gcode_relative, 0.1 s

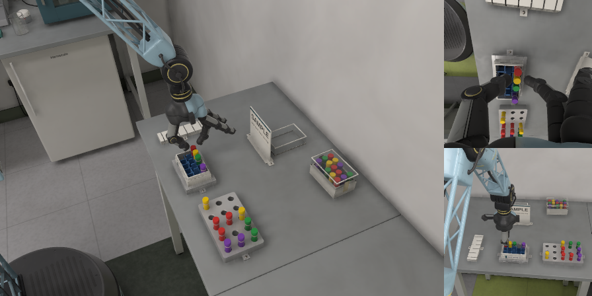R 684 -167 104, 6 0 -100, 99 -10 7, 24, tips 0 -25 176, 30 119 162, 0 22 179, -30 122 159. Base. Camera 349 -1009 910, 34 65 -68, 86 -50 -5

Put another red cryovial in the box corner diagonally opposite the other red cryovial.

G91 G1 X-1.9 Y-22.0 Z1.1 A-0.1 B0.1 C3.9 S23.7
M100 (index) 0.0 -2.7 1.5
